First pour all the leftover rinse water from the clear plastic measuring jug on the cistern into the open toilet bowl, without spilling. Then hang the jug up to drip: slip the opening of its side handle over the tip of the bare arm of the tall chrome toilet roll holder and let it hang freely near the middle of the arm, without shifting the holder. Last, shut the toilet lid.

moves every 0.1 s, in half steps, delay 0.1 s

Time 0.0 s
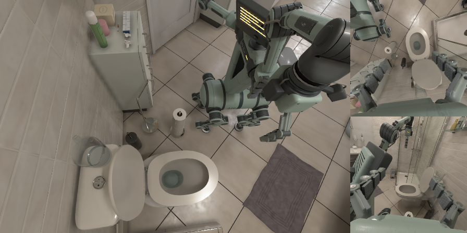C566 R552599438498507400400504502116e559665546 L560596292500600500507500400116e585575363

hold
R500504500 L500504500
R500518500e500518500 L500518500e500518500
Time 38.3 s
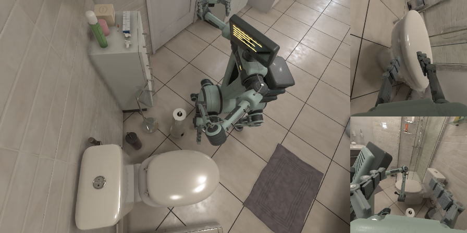C566 R552619438498507400400504502116e560685546 L549758322498550414490414450054e555678305

L498484532501500498540e475486531
L499492517501500498540e487492516
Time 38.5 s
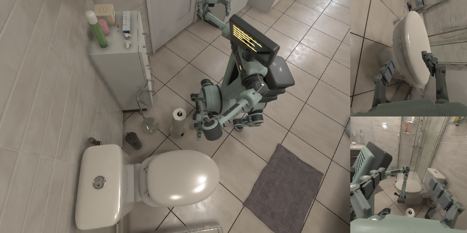C566 R552619438498507400400504502116e560685546 L549755328498550414490414450087e549674312

L499498504500500500529
hold
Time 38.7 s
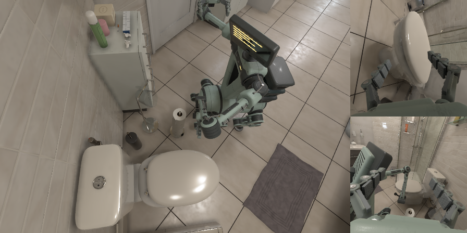C566 R552619438498507400400504502116e560685546 L549755328497550414489414450114e548674312

hold
L500500500
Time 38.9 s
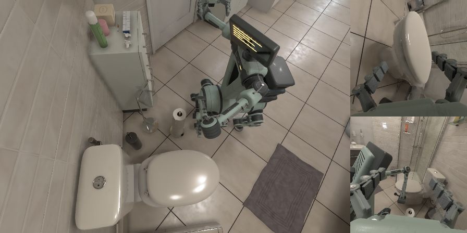C566 R552619438498507400400504502116e560685546 L549755328498550414490414450116e548674312

hold
hold
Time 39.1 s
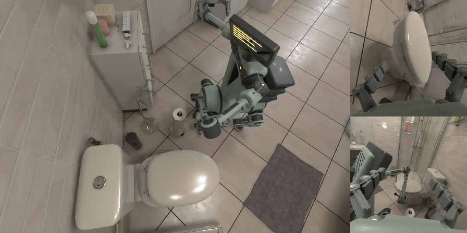C566 R552619438498507400400504502116e560685546 L549755328498550414490414450116e548674312

hold
hold
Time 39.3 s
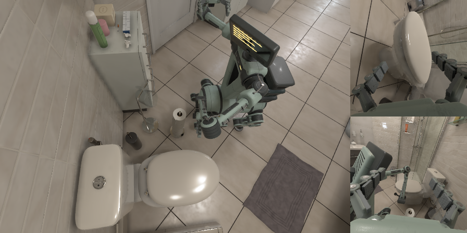C566 R552619438498507400400504502116e560685546 L549755328498550414490414450116e548674312

hold
hold
